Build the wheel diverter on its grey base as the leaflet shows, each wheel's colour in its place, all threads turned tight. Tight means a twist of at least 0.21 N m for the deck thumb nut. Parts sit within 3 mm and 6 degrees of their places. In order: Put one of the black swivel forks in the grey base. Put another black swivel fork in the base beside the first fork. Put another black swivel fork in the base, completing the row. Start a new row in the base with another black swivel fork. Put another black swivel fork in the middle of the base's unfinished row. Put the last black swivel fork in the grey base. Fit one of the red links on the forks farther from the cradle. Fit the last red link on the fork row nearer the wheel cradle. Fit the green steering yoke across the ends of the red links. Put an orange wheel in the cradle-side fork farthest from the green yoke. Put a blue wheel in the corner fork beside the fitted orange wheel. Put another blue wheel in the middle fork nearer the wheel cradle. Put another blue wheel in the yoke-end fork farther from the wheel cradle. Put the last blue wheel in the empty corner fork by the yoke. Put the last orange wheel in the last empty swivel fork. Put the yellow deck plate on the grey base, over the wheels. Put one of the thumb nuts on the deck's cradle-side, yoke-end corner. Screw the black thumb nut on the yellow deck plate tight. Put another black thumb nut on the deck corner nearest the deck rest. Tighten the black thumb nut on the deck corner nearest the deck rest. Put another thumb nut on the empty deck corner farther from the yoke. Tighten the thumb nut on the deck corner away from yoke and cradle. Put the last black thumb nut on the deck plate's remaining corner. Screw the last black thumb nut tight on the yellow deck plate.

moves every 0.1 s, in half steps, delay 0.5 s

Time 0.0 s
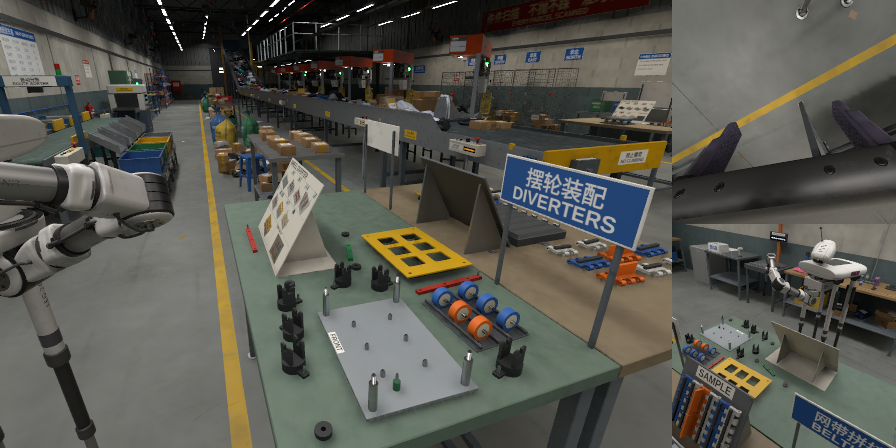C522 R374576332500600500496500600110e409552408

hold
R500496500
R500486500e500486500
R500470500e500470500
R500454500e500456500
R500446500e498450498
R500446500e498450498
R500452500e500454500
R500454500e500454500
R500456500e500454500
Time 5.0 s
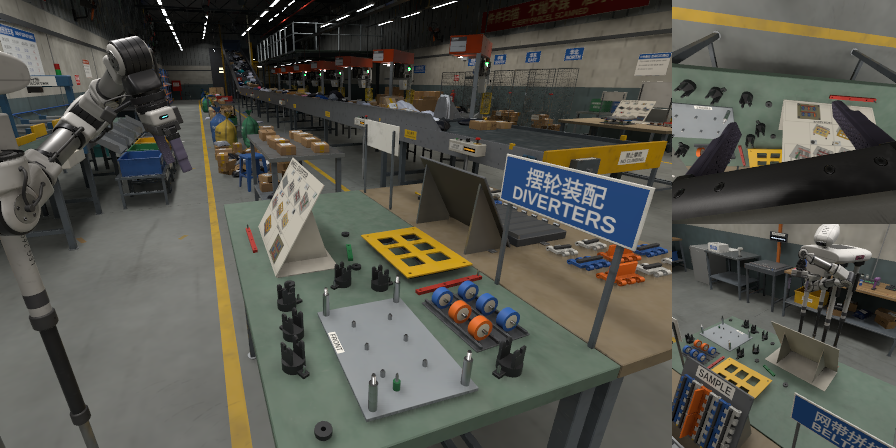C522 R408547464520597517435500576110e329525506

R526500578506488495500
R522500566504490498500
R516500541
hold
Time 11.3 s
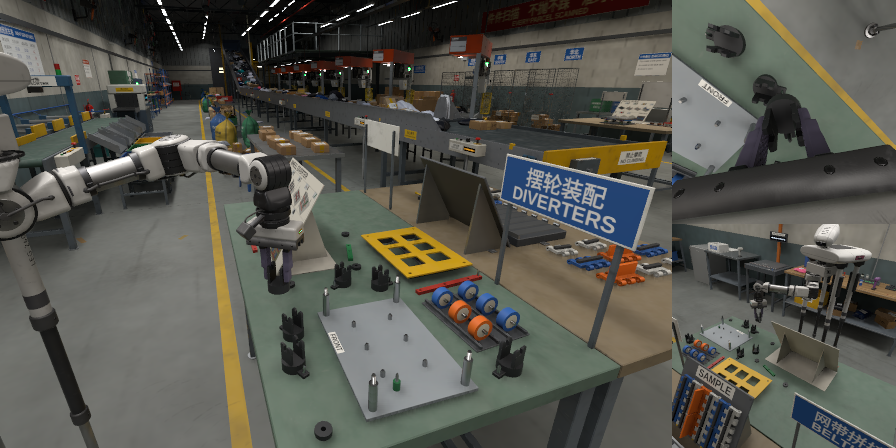C522 R464601420499600500401499512035e397544480

R498500396500412500500
R498500396500412500500
R498500398500414498500
R499498404500420498500
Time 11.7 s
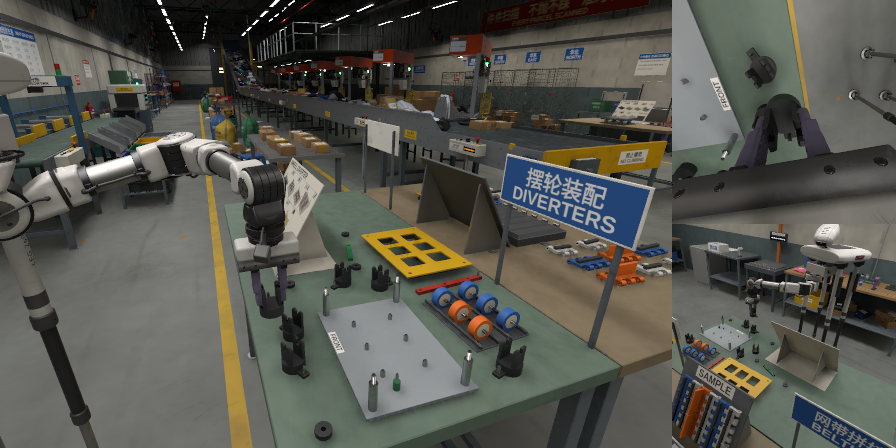C522 R464601399500600500412500453035e406542468

R498498414500428498500
R499500430500440498500
R499500446500452498500
R499500468500472500500
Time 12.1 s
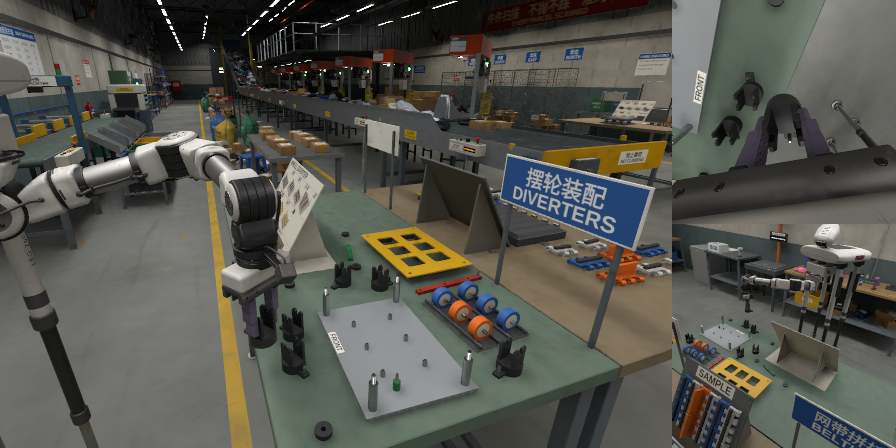C522 R463601375499600500462500408035e412539452

hold
hold
hold
hold
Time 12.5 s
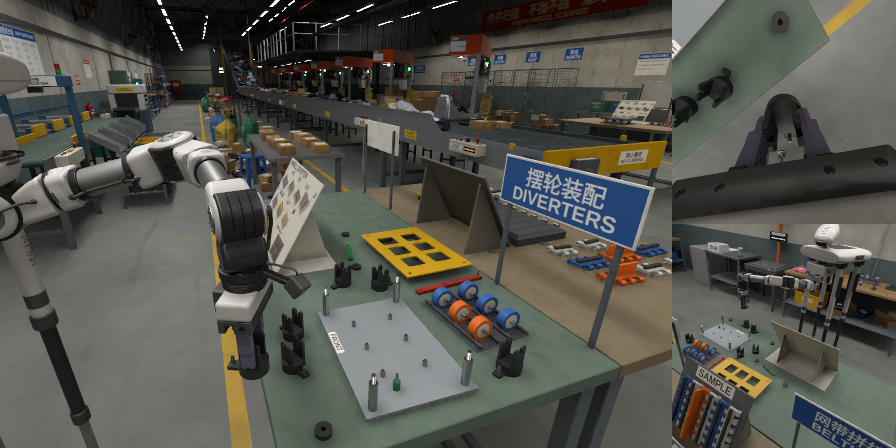C522 R463601363500600500497500400035e415538439

B501500501
B507496508
B519490520
B534483535
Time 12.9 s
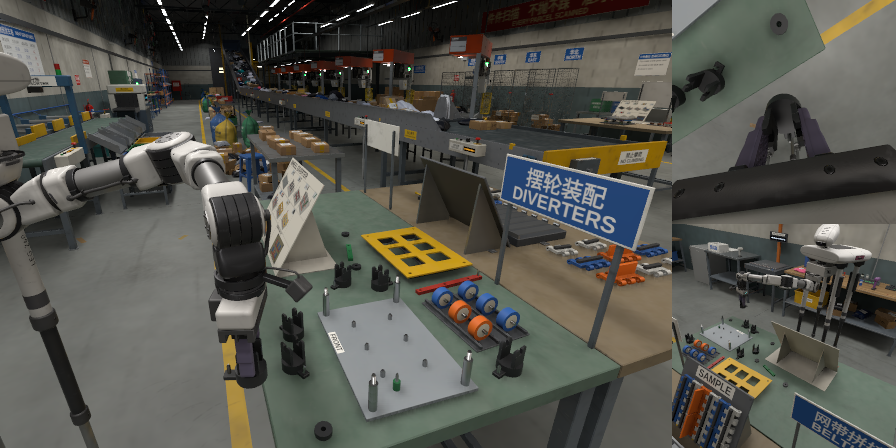C522 R463601361499600500502500400035e416538438

B547478547
B554474554
B556473557
R500498500 B553475554
B546478547
